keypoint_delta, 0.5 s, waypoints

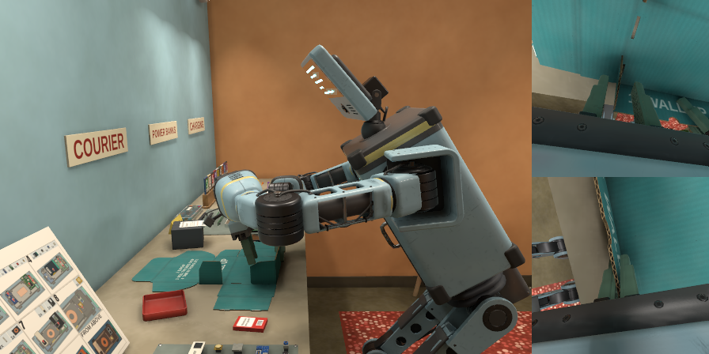R 26 466 1288, -6 88 -47, -99 0 11, 3. L -54 411 1148, 25 97 -2, 10 0 99, 33. Base. Camera 494, -1 16 99, 100 4 0

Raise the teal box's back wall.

R499505500496500500505500499 L415483508461506509460506500 B500500500
